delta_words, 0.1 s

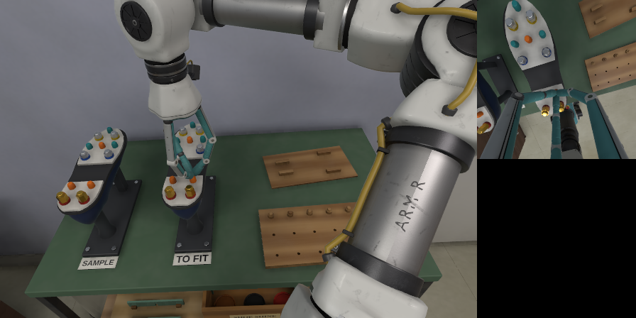R -118 400 412, 0 100 0, 69 0 -73, 0, tips 0 -6 199, 4 2 200, -5 2 200. Base. Camera 590, -4 67 74, 100 6 0

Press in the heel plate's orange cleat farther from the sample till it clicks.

R left 1 down 6t500505498i493496497m506496497 B500500500
